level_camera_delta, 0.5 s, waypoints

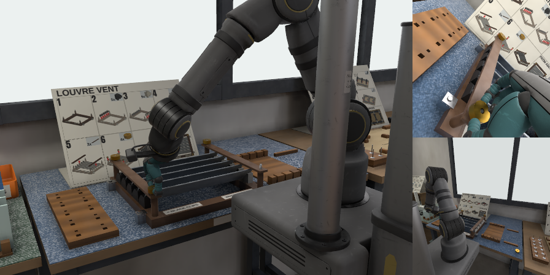R -121 343 801, 0 100 0, -38 0 92, 14, tips 14 20 90, 14 57 92, 6 37 62. Base. Camera 421, 0 26 96, 100 1 0

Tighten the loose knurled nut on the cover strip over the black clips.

R500500499500542501486t502520492i504482490m500500497 B500500500
